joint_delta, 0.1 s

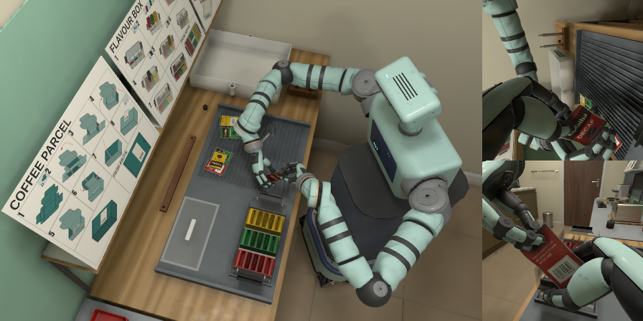R joints 79 55 -59 93 148 -62 11, 496 -25 157, -57 45 -69, 55 83 9, 27, tips 13 20 105, 18 59 106, 4 59 106. L joints 80 57 -50 123 101 -53 -42, 471 -6 210, 60 -41 -69, 53 85 -4, 0, tips 13 -32 104, 17 -44 105, 3 -42 105. Torso joints 153. Base. Camera 781 581 1343, -14 -50 -85, -97 23 2

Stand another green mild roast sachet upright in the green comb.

R489488512451518460477528t500485500i500514500m500514500 L522547529541550492531500t500491497i500504498m500504498 B500500500
